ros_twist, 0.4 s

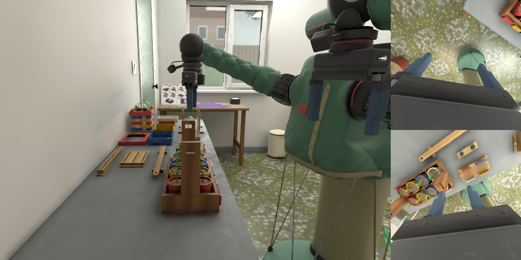R 603 -104 239, 1 1 -100, -50 -87 -1, 52. L 472 398 270, 0 0 -100, 0 -100 0, 110. Base. Camera 850 718 351, -29 -93 -23, -95 30 1

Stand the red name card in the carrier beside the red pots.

right_twist: {linear: {x: -0.044, y: -0.088, z: -0.192}, angular: {x: -0.01, y: -0.01, z: 0.38}}
right_gripper: {position: 0.052}
left_twist: {linear: {x: 0.000, y: 0.000, z: 0.000}, angular: {x: 0.00, y: 0.00, z: 0.00}}
left_gripper: {position: 0.110}
cmd_vel: {linear: {x: 0.000, y: 0.000}, angular: {z: 0.000}}
